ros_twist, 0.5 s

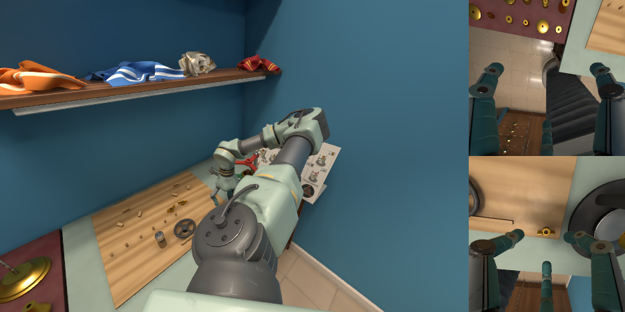R 113 -588 91, 0 0 -100, -89 -46 0, 69, tips 0 -49 147, 34 19 147, -34 20 147. L 451 -29 325, 0 0 -100, 0 -100 0, 142, tips 0 82 147, 71 -41 147, -71 -41 147. Base. Head -84 32. Camera 33 -93 634, 9 -84 -53, -99 -10 0

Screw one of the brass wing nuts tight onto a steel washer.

right_twist: {linear: {x: 0.000, y: 0.003, z: -0.034}, angular: {x: 0.00, y: 0.00, z: 0.02}}
right_gripper: {position: 0.040}
right_thumb: {thumb_x: 0.000, thumb_y: 0.023, thumb_z: -0.002}
right_index: {index_x: -0.018, index_y: -0.010, index_z: -0.004}
right_middle: {middle_x: 0.018, middle_y: -0.010, middle_z: -0.004}
left_twist: {linear: {x: 0.000, y: 0.000, z: 0.000}, angular: {x: 0.00, y: 0.00, z: 0.00}}
left_gripper: {position: 0.142}
left_thumb: {thumb_x: 0.000, thumb_y: 0.000, thumb_z: 0.000}
left_index: {index_x: 0.000, index_y: 0.000, index_z: 0.000}
left_middle: {middle_x: 0.000, middle_y: 0.000, middle_z: 0.000}
cmd_vel: {linear: {x: 0.000, y: 0.000}, angular: {z: 0.000}}
head: {pan: 0.00, tilt: 0.00}
